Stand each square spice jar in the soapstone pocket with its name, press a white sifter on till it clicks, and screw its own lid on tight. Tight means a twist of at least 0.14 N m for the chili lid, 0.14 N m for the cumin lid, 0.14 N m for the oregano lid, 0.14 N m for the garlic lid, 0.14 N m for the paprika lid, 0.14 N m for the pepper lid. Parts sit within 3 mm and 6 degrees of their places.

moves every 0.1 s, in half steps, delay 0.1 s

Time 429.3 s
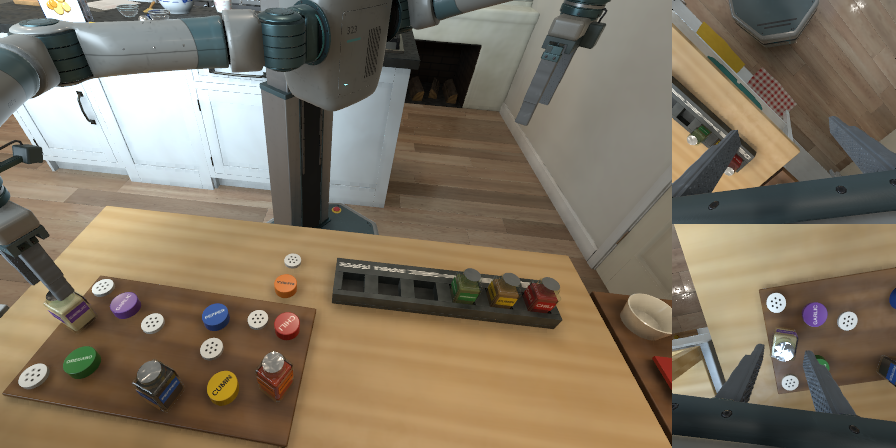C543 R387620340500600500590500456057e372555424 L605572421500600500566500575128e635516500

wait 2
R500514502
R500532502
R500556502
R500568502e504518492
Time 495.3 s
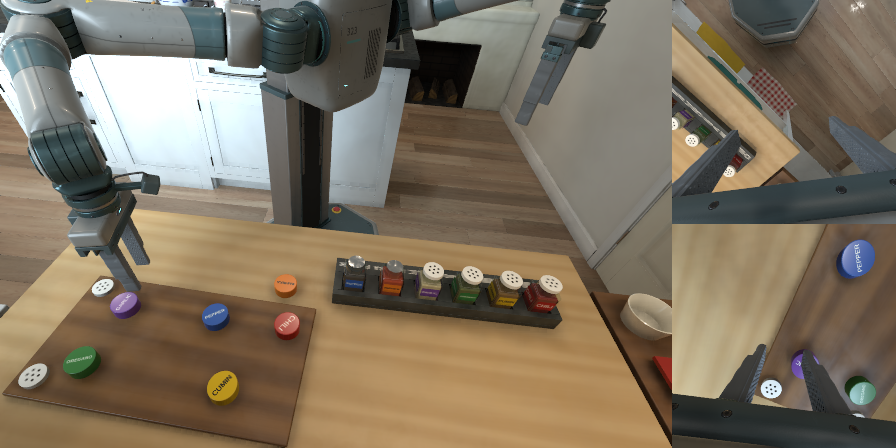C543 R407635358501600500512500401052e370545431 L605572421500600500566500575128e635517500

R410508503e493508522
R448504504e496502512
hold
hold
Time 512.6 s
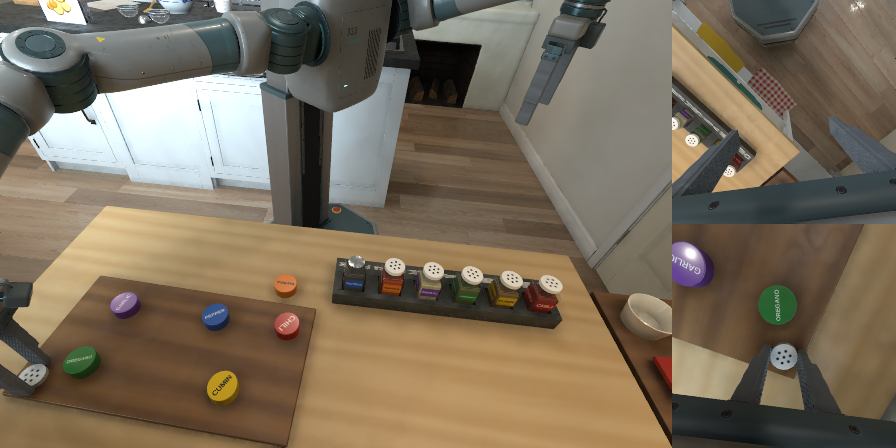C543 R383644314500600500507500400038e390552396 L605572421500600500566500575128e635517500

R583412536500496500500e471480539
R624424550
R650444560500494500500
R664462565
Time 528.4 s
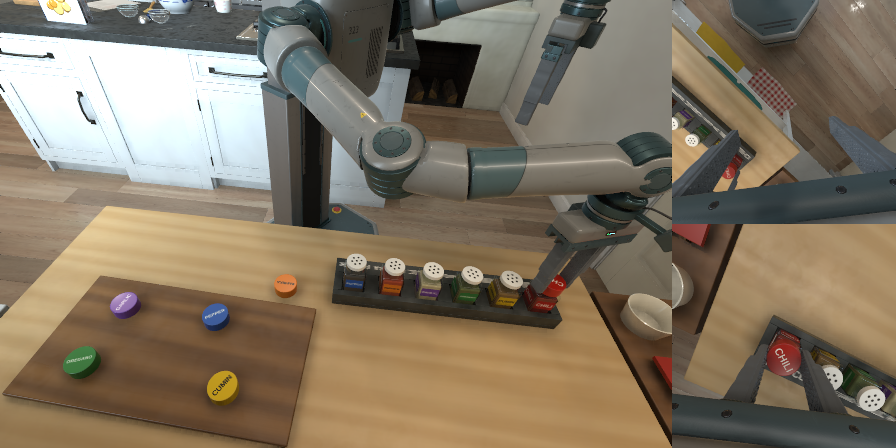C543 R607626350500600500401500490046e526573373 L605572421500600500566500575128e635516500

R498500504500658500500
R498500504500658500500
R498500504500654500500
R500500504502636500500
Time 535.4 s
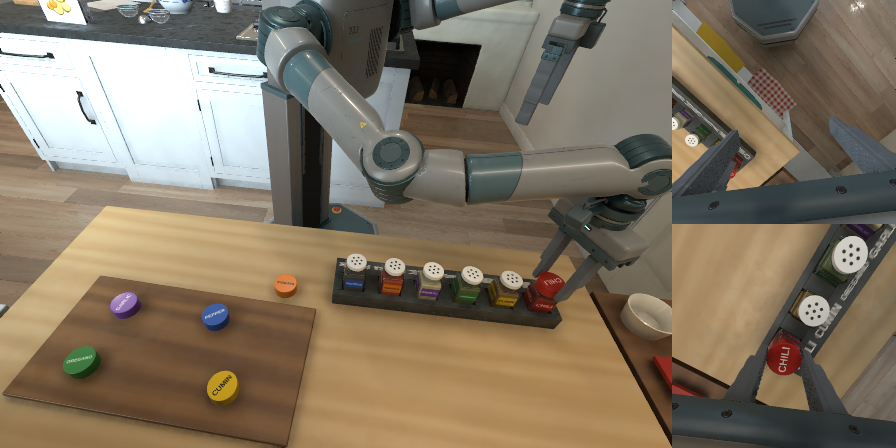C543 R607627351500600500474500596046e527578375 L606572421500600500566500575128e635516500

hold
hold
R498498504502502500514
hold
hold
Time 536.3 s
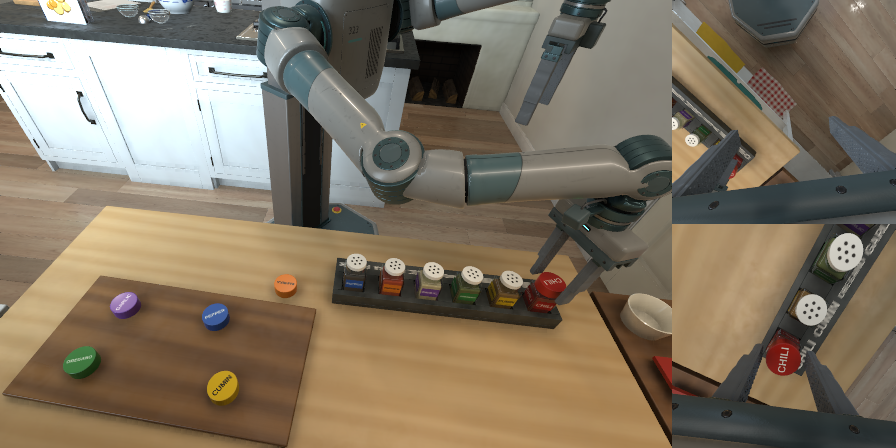C543 R607627351500600501476500597060e527578375 L605572421500600500566500575128e635516500

R462444491498464500500
R423442478500446500500e429458452
R381462468500432500500e378448430
R353486460500422500500e346446425
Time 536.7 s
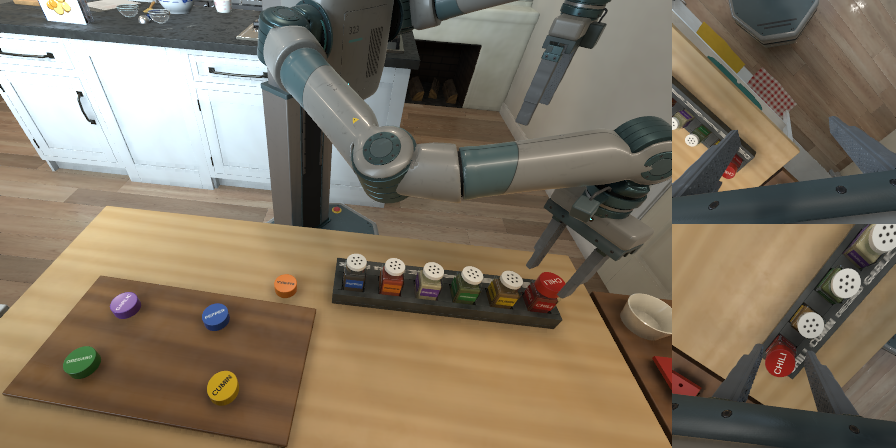C543 R600619349500600499457501590060e523575372 L606572421500600500566500575128e635516500

R337508457502418502500e332466437
R331518457502418502500e336484451
R329524457502418502500
R331524457502418502500
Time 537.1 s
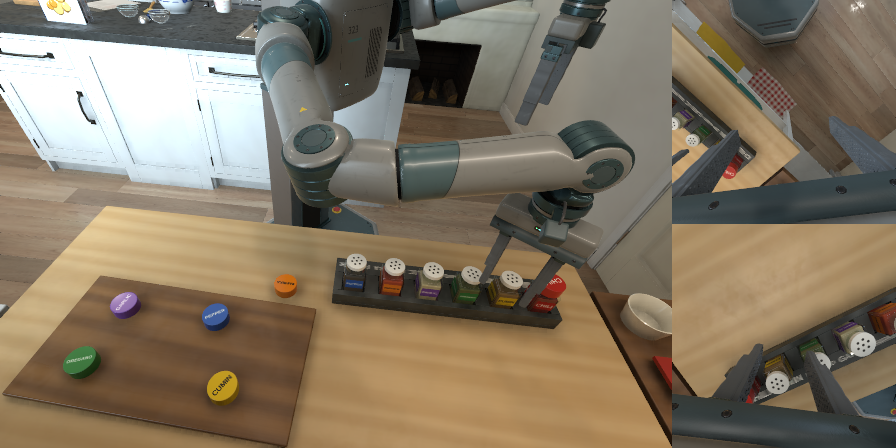C543 R575620341500600499422501563060e497568361 L605572421500600500566500575128e635516500

R331524457502416502500
R331522457502416502500
R331522457502416500500
R333522457502418500500
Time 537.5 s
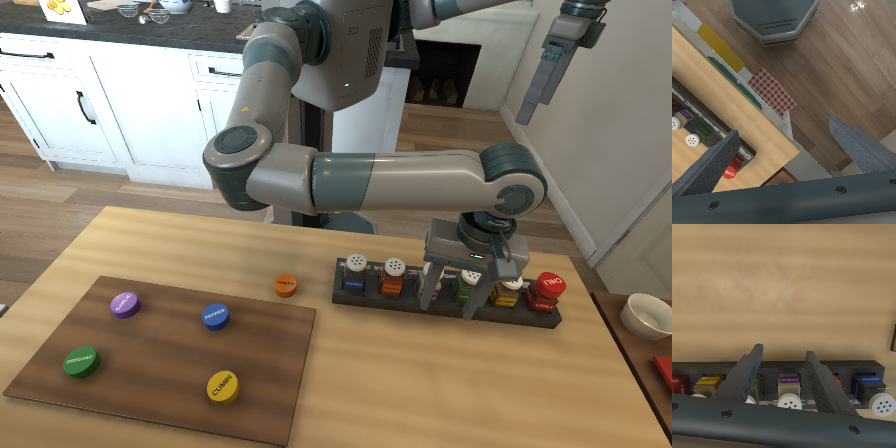C543 R548624334500600500402500521060e470569358 L605572421500600500566500575128e635516500

R333522457500418500500
R333522457500418500500
R333520457500416502500
R335520455500416500500
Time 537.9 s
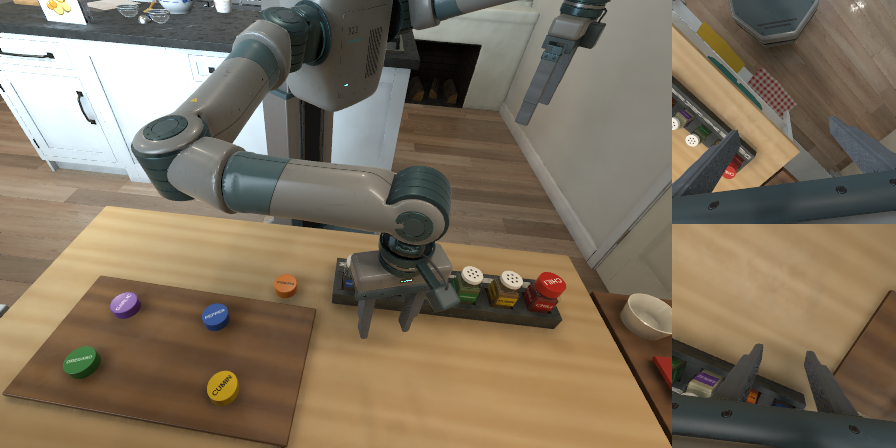C543 R521628327500600500403501476060e446567361 L605572421500600500566500575128e635516500

R333522455500416500500
R333522455500418500500
R333522455498418500500
R333520455498418500500
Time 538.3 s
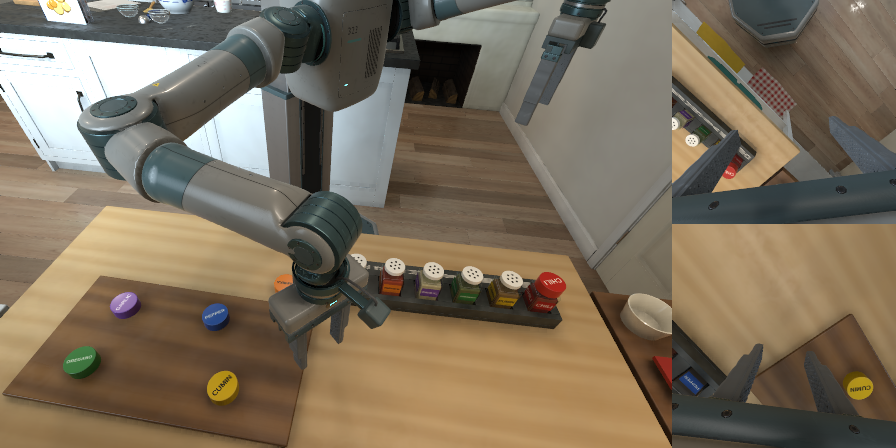C543 R495632319500600501424501435060e427564368 L605572421500600500566500575128e635516500

R341518459498418500500
R353518462500418502500
R379514468498430502500
R409510477500444500500
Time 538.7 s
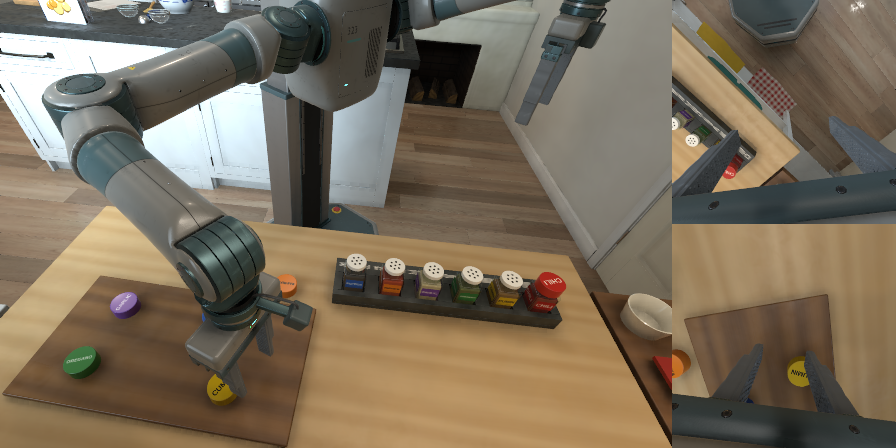C543 R470636312500600500460501408060e414560375 L605572421500600500566500575128e635516500

R442506486498464500500
R468500493
hold
hold
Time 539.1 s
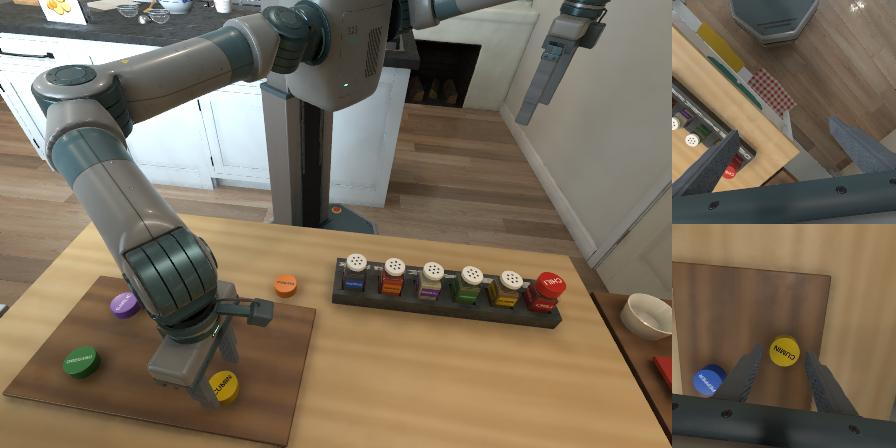C543 R460637309500600500479500402060e409558377 L605572421500600500566500575128e635516500

hold
hold
R500518502
R502536502
R502544502
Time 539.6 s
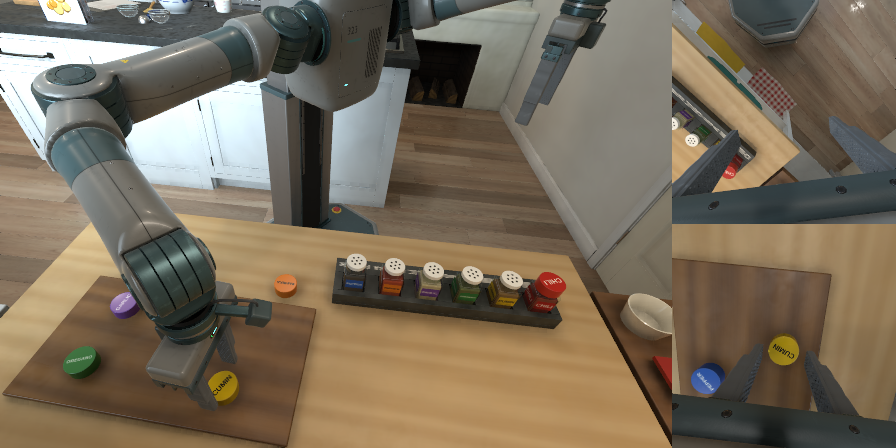C543 R460638309500600500479500402060e409558378 L605572421500600500566500575128e635516500

R502540502500500500500
R500524502
hold
hold
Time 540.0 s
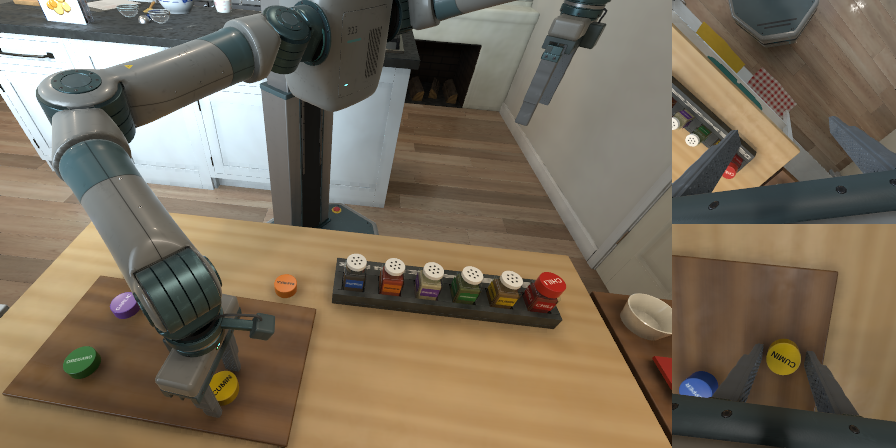C543 R460645309500600500479500402060e410559377 L605572421500600500566500575128e635516500

hold
hold
R500498502500500500460
R500498502500500500460
R500498502500500500460
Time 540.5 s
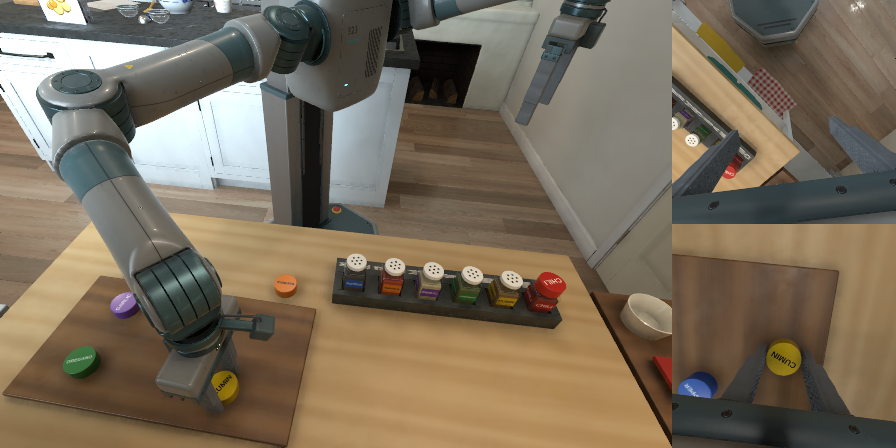C543 R460645309500600500479500402046e410560377 L605572421500600500566500575128e635516500

R500496504500500500490
R508488506500498500490
R520474509500498500490
R549462517500486500500
R587456529500466500500
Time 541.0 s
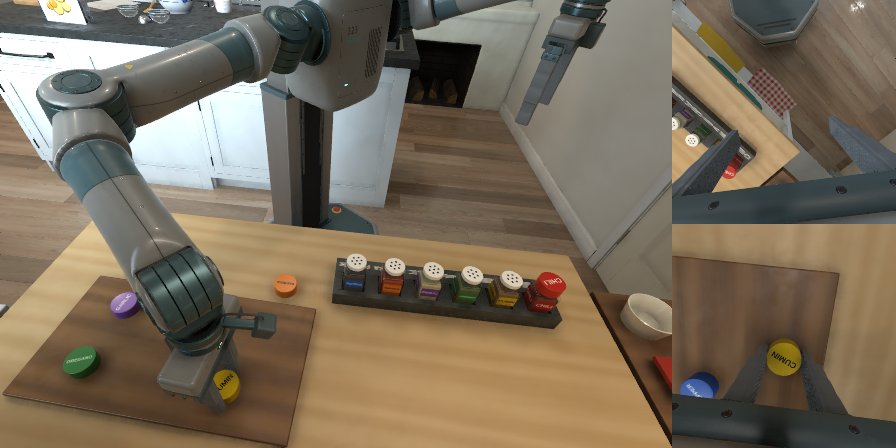C543 R461644310500600500480500402046e411559377 L605572421500600500566500575128e635516500

R623456538500442500500
R647460546500420500500
R658462549500406500500
R662464551500398500500e593524453
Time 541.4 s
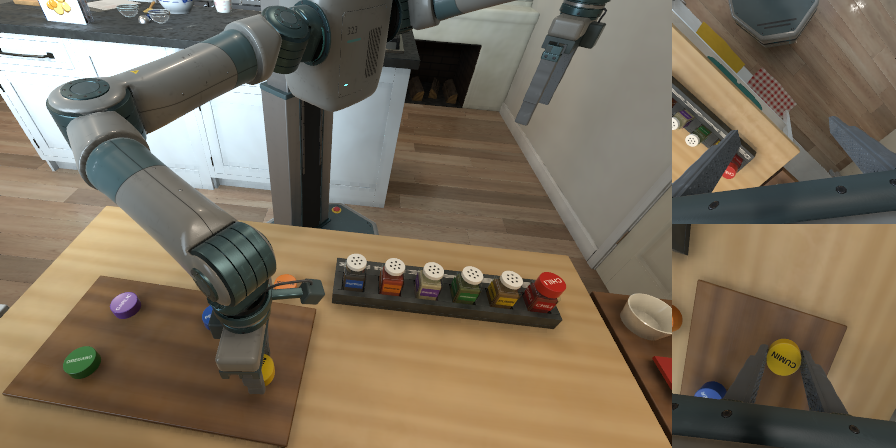C543 R478638315500600500506500400046e416562373 L605572421500600500566500575128e635516500

R664464553500396500500
R664464553500394500500
R664466553500394500500
R664466553500396500500
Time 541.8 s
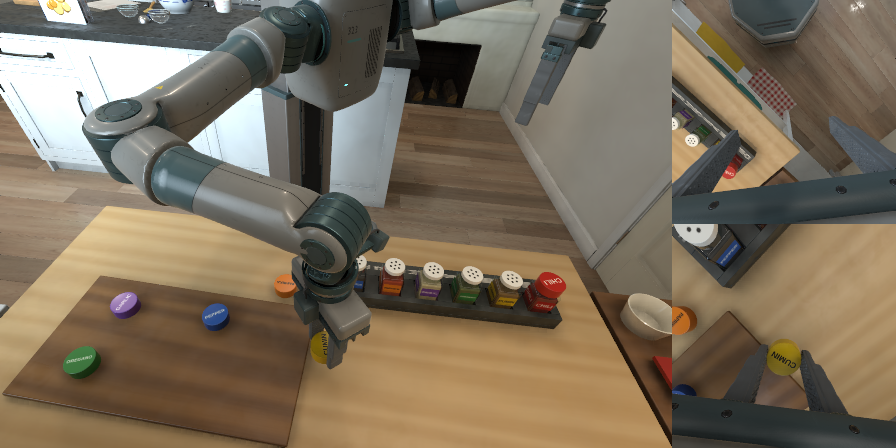C543 R504632322500600500559500419046e431565366 L605572421500600500566500575128e635516500

R664466553500396500500
R666464553500396498500
R666464553500394498500
R666464553500394498500
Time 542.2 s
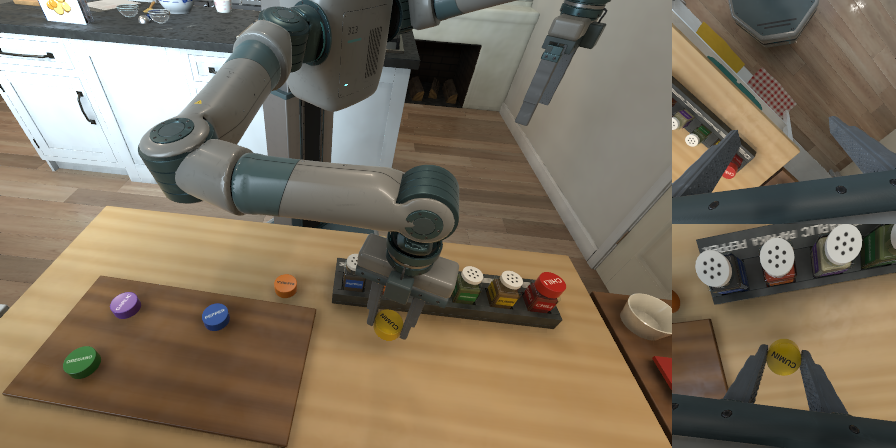C543 R530627330500600500594501465046e451568360 L605572421500600500566500575128e635516500

R664466553498394500500
R664466553498396500500
R664466553498396498500
R664466555500394498500
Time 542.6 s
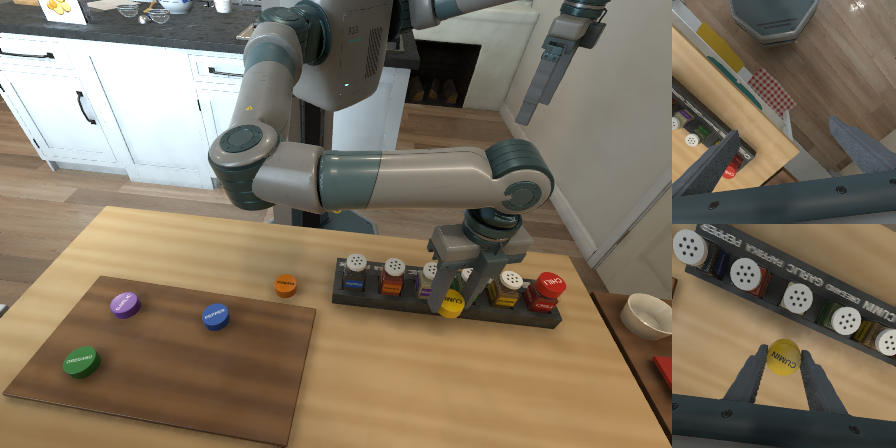C543 R557622338500600501597500523046e475568358 L605572421500600500566500575128e635516500

R660466553498394498500
R648468550498396498500
R625472542498408498500
R597478533498426498500
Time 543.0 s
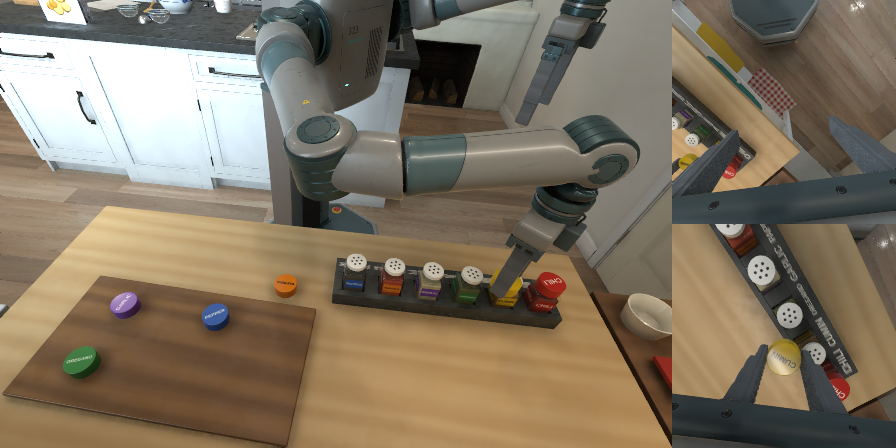C543 R583618346500600501568500573046e500564361 L605572421500600500566500575128e635516500

R563486522498450498500
R534490513
hold
R504496504500496500500
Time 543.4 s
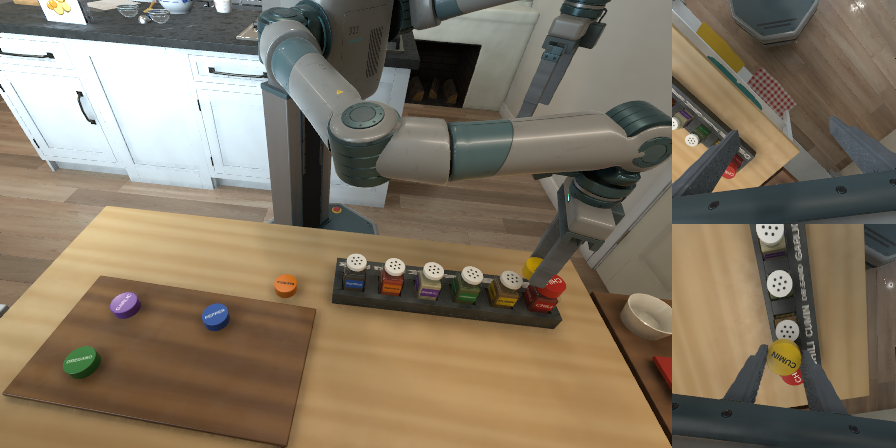C543 R595615349500600500541500591046e512561365 L606572421500600500566500575128e635516500

hold
hold
hold
R488500506500494500500
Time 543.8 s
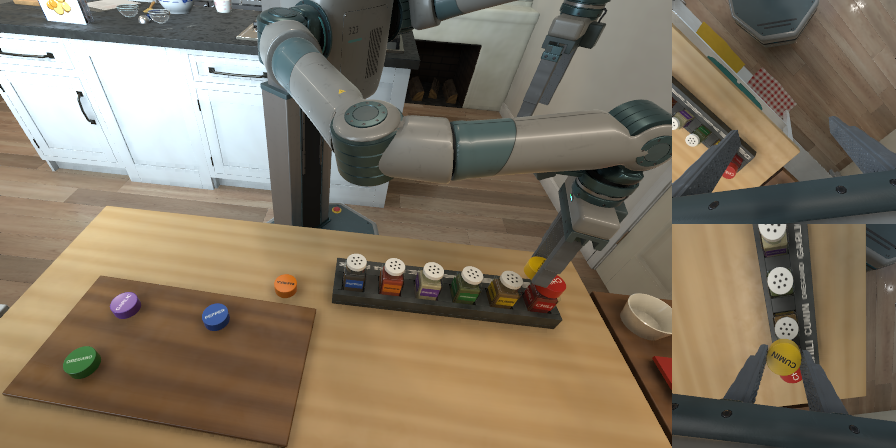C543 R596615350500600500539500592046e513561366 L605572421500600500566500575128e635516500

R476504513500490500500
R466510517500484500500
R462514517500482500500
R466520515500484500500
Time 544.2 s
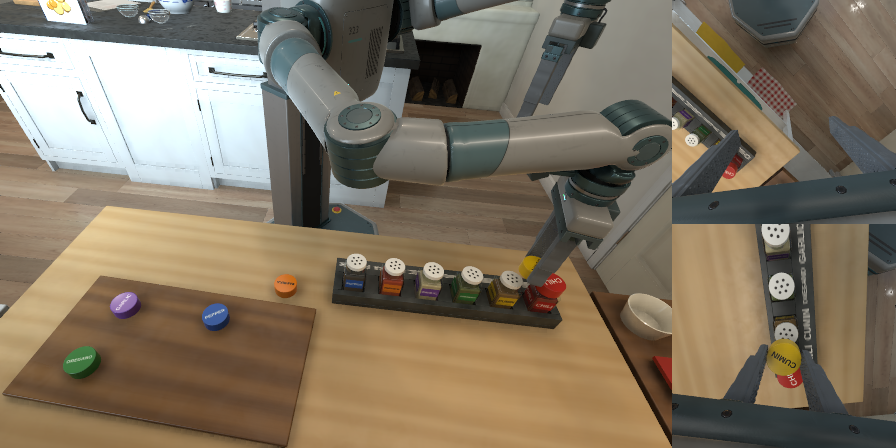C543 R593616351500600500535500594046e510562364 L605572421500600500566500575128e635516500

R476522513500488500500
R486522508
R494520506
R498518504
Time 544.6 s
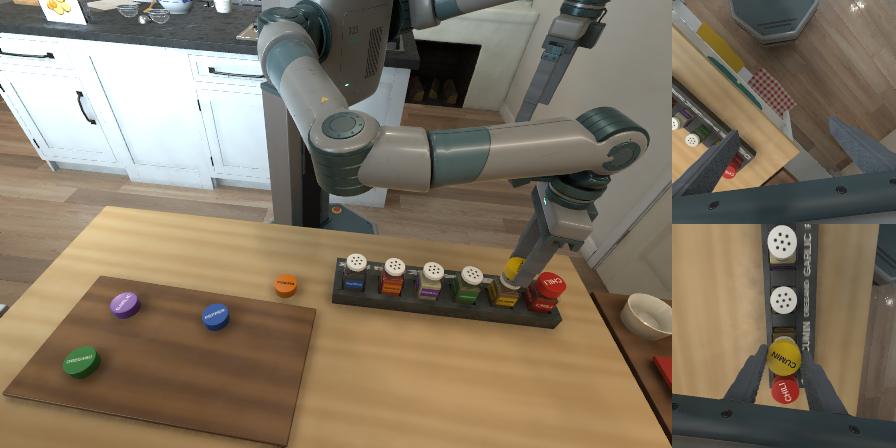C543 R589619353500600500528500596046e505564363 L605572421500600500566500575128e635516500

R500516502
R500516502
R498516502
R498518502
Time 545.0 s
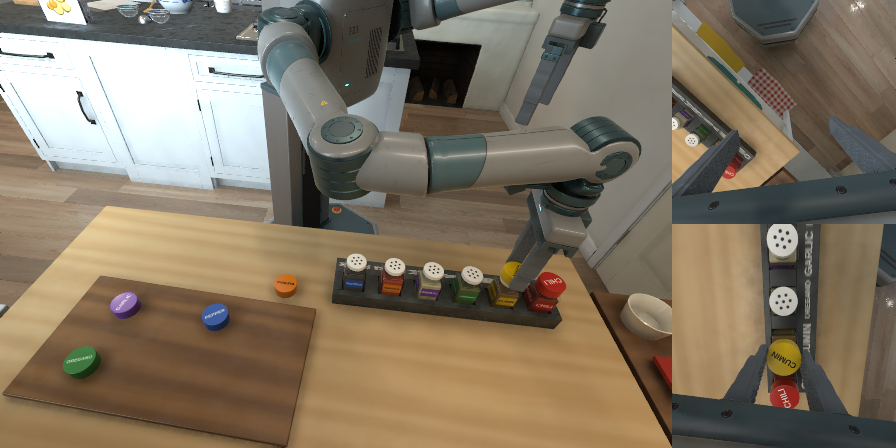C543 R589622353500600500527500596046e505566363 L605572421500600500566500575128e635516500

R498518502
R500514502
R500506502500504500500
R500502502500530500500
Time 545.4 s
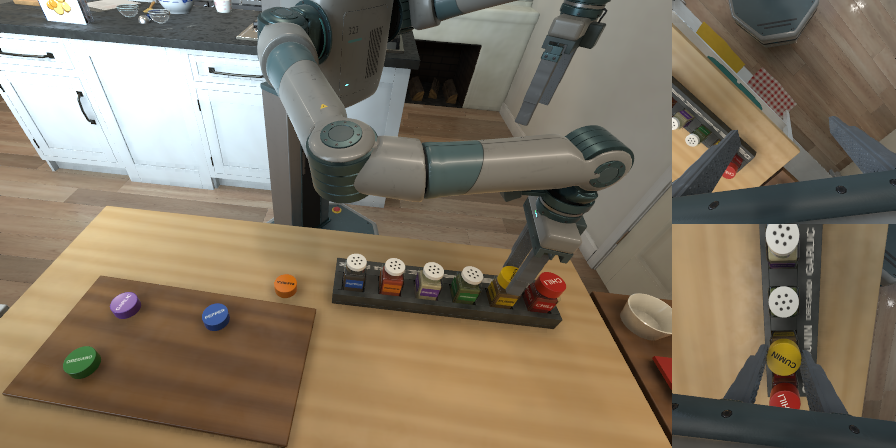C543 R589626353500600500527500596046e504568363 L605572421500600500566500575128e635516500

R500502502500560500500
R500502502500596500500
R500502502500624500500
R500502502500642500500
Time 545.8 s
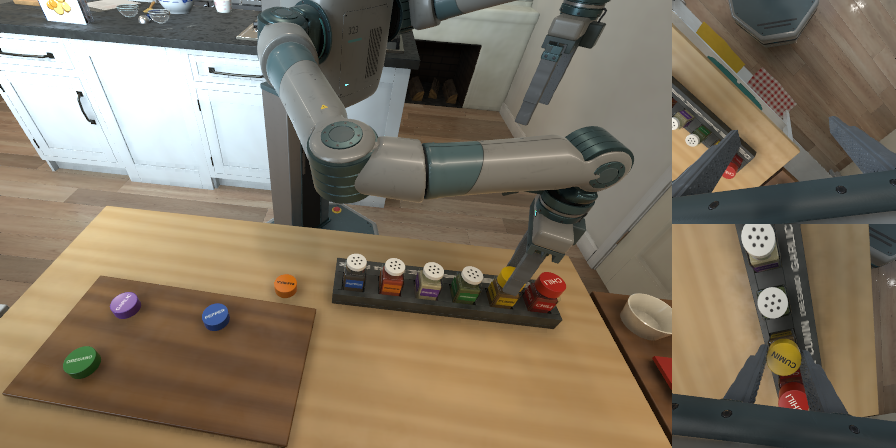C543 R589626353500600500551500586046e505568363 L605572421500600500566500575128e635516500

R500502502500650500500
R500502502500652500500
R500502502500652500500
R500502502500652500500
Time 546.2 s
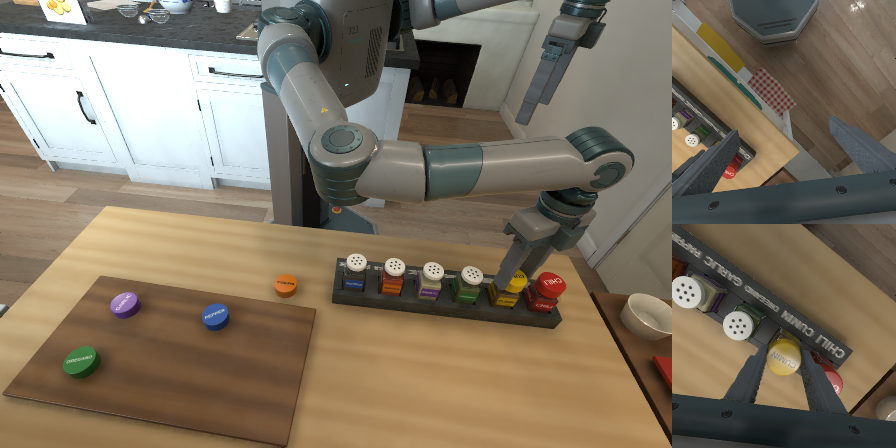C543 R589626353500600500597500524046e505570364 L605572421500600500566500575128e635516500

R498500502500652500500
R498500502500652500500
R498500502500652500500
R498500502500652500500
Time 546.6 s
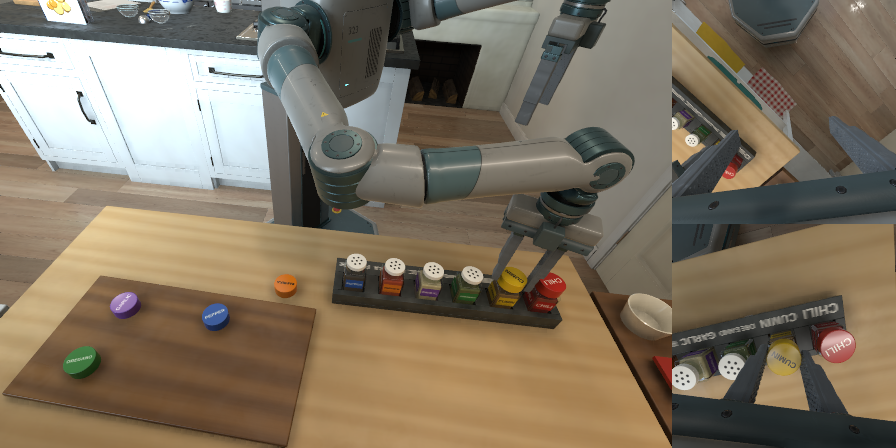C543 R589626353500600500583500445046e505572364 L605572421500600500566500575128e635516500

R498500504500654500500
R498500504500654500500
R498500504500652500500
R498500502500654500500
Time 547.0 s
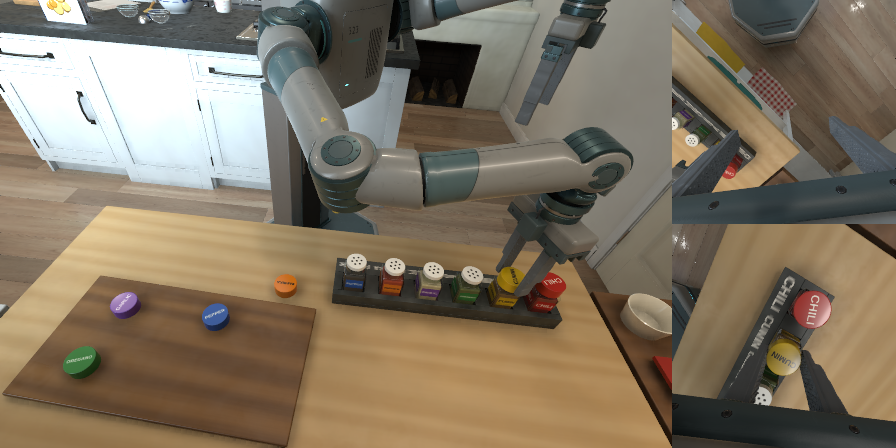C543 R589626353500600500515500401046e506574364 L605572421500600500566500575128e635516500

R500500504500656502500e514526512
R500500504500658502500
R500500504500658500500
R498500504500658500500
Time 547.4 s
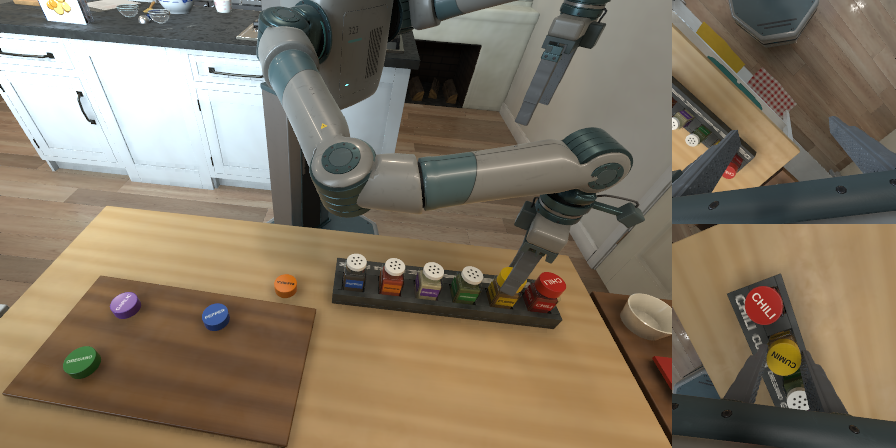C543 R589626353500600500435500424046e507577365 L605572421500600500566500575128e635516500

R500500504500660500500
R500500502500660500500
R500500502500660500500
R500500504500660500500e516530516
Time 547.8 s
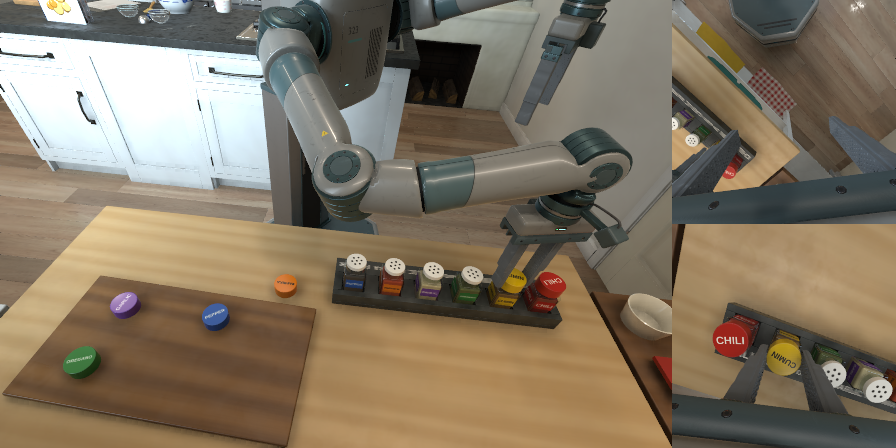C543 R589626353500600500400500501046e508581367 L605572421500600500566500575128e635516500

R500500504500658500500
R500500504500652500500
R500500502500634500500e506500502
R500500502500606500500e498482494
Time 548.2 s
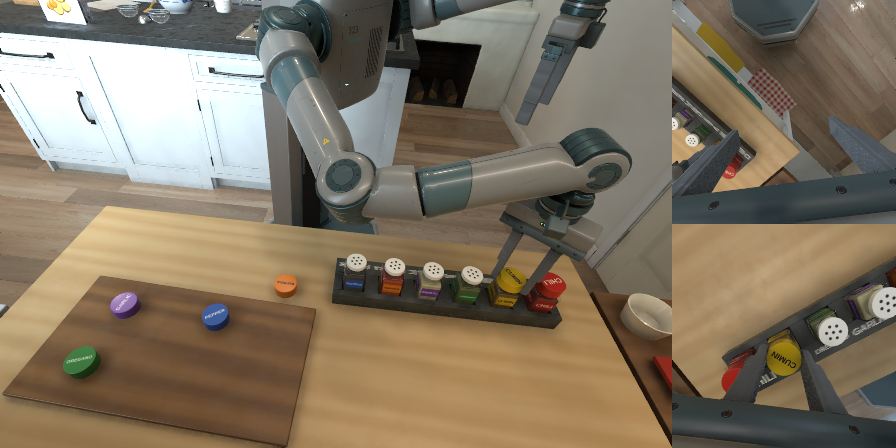C543 R589626353500600500436500577046e509585369 L605572421500600500566500575128e635516500

R500498502500566500500
hold
hold
hold
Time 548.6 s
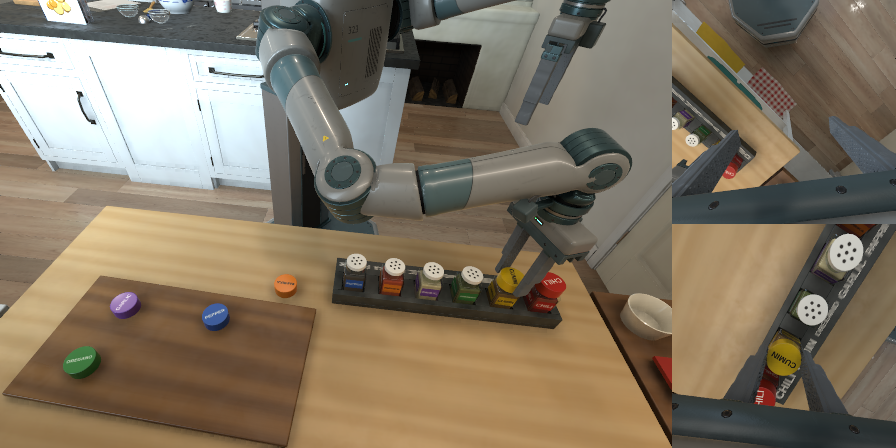C543 R589626353500600500477500597046e509583368 L605572421500600500566500575128e635516500

hold
hold
R500498502500500500511
hold
hold
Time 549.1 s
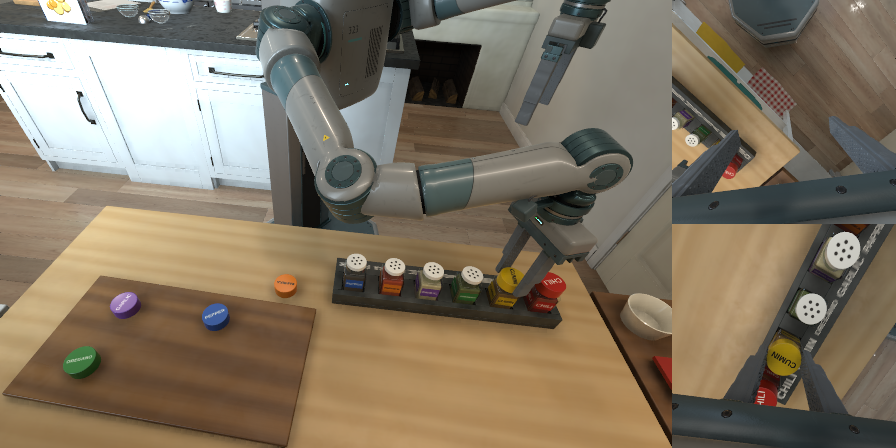C543 R589626353500600500479500598048e509583368 L605572421500600500566500575128e635516500

R500498504
R500498504500490498500e500490496
R500496504500464498500e494474490
R498494502500432500500e490452484
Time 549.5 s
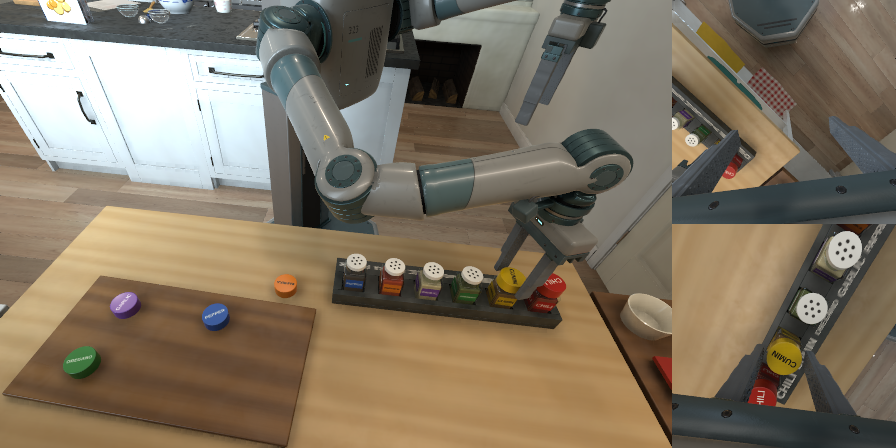C543 R589627353500600500476500597057e509582368 L605572421500600500566500575128e635516500

R498494502500398500500
R498496502500374500500
R498498502500360500500
R500496502500354498500
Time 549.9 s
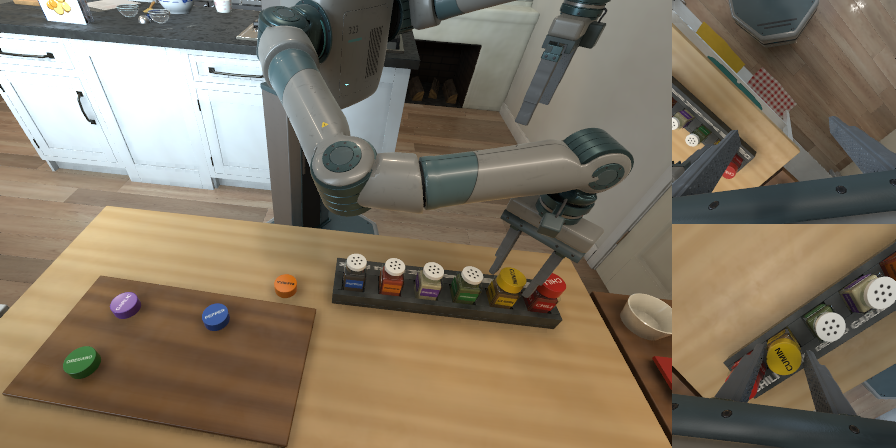C543 R589626353500600500428500570057e507576365 L605572421500600500566500575128e635516500

R500496502500352498500
R500498502500350500500
R500496502500350500500
R500496504500350500500
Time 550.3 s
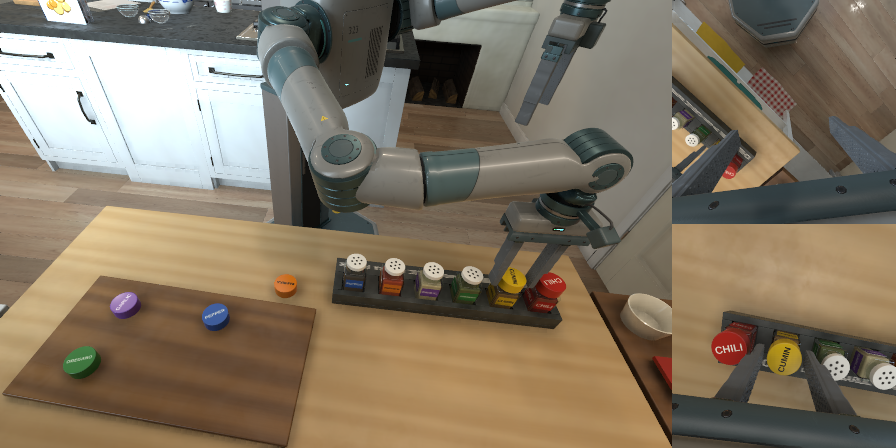C543 R589626353500600500400500495057e506573364 L605572421500600500566500575128e635516500

R500498504500352500500
R498498502500352500500
R498496502500352500500
R498496502500350500500
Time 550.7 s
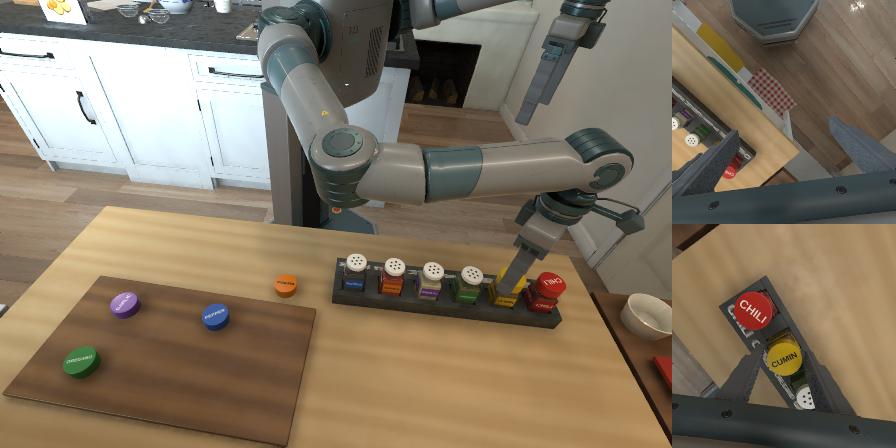C543 R589626353499600500436500424057e505571364 L605572421500600500566500575128e635516500

R500498504500350498500
R500498504500350500500
R500498504500350500500
R500496502500358500500
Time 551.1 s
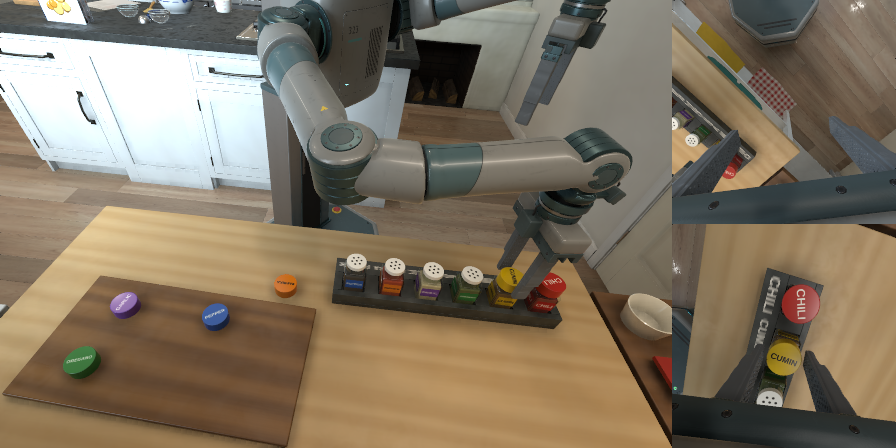C543 R589626353500600500513500401057e505569363 L605572421500600500566500575128e635516500

R500498502500376500500
R500498502500402500500
R498498502500438500500
hold
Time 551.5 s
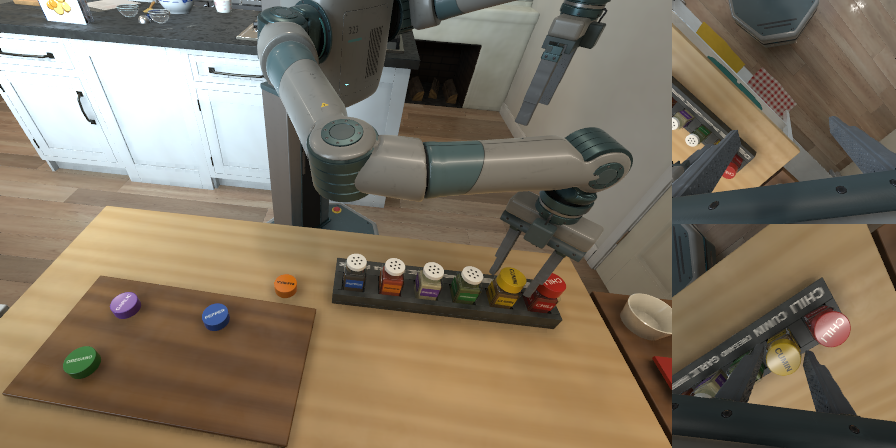C543 R589626353500600500571500430057e504567363 L605572421500600500566500575128e635516500

hold
hold
hold
hold
R500496504500500500460
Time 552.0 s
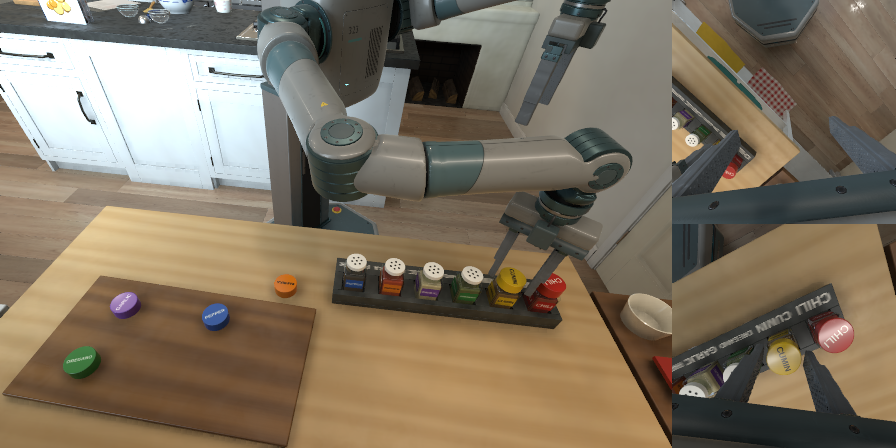C543 R589626353500600500577500436057e504567363 L605572421500600500566500575128e635516500

R500496504500500500460
R500498504500500500460
R500498502500500500490
R500498502500512500490
R500498502500536500490
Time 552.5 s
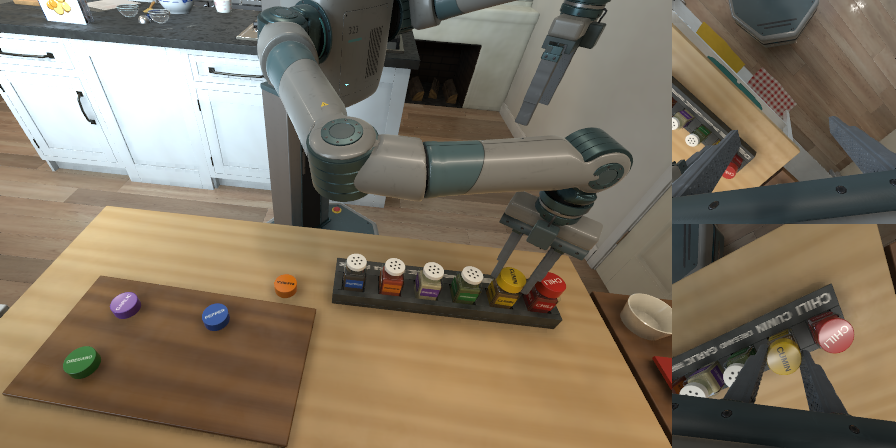C543 R589626353500600500577500436046e504567363 L605572421500600500566500575128e635516500

R500498502500570500500
R500498502500604500500
R500498502500630500500
R500498502500644500500
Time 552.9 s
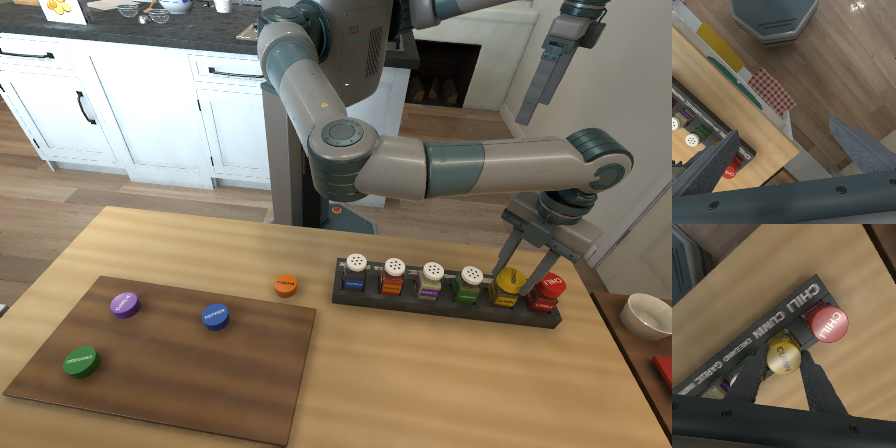C543 R589626353500600500554500416046e505567363 L605572421500600500566500575128e635516500

R500498502500650500500
R500498504498652500500
R500498504498652500500
R500500504498652500500
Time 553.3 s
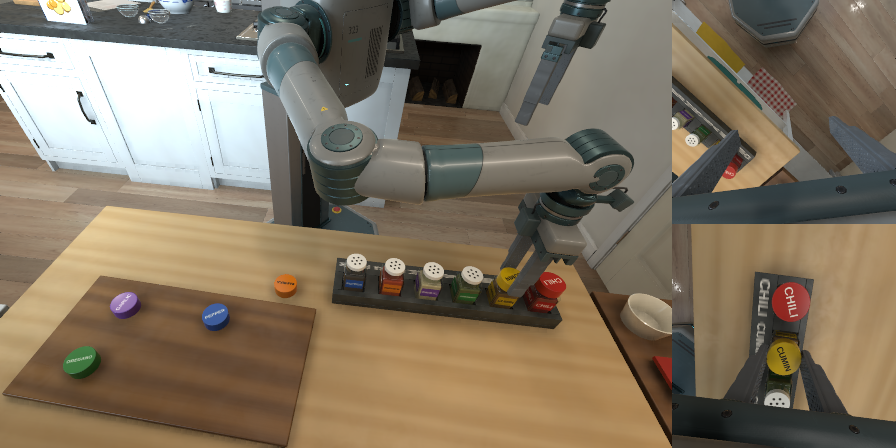C543 R589626353500600501476500403046e505569363 L605572421500600500566500575128e635516500

R500500502500652500500
R500498502500652500500
R500498502500652500500
R500500502500652500500
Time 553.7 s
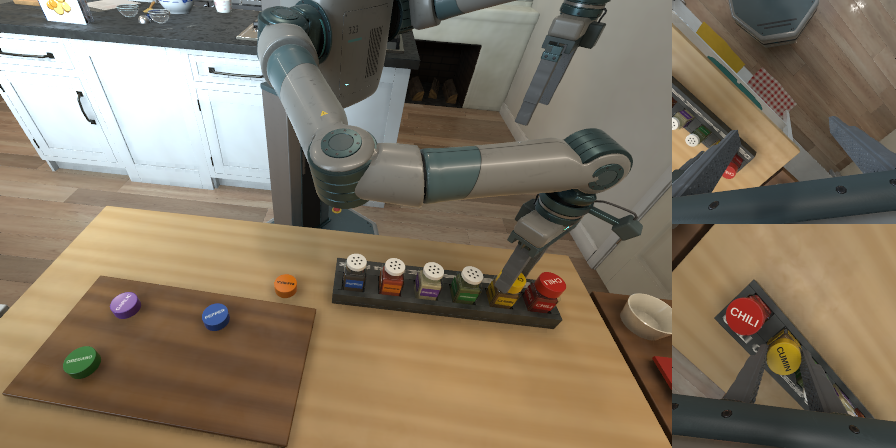C543 R589626353500600500412500453046e505571364 L605572421500600500566500575128e635516500

R500500502500652500500
R500500502498652500500
R500500502498648500500
R500500502500634500500
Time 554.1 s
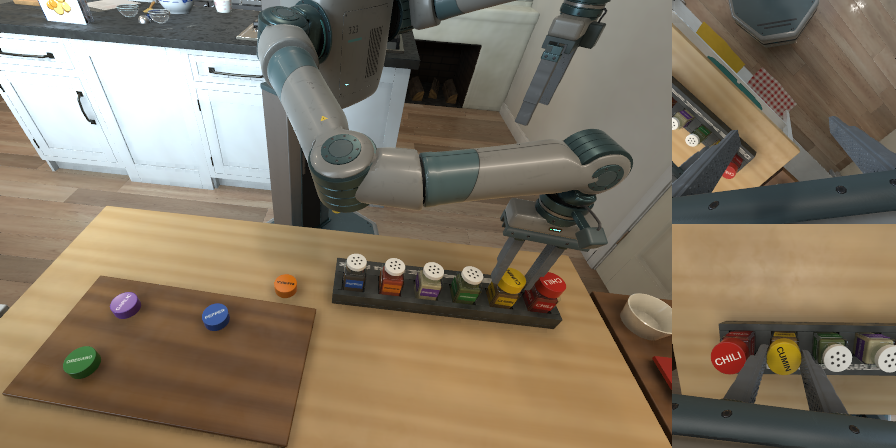C543 R589626353500600500406500534046e506573364 L605572421500600500566500575128e635516500

R500500502500616500500
R500500502500592500500
R500500502500566500500
R500500502500540500500
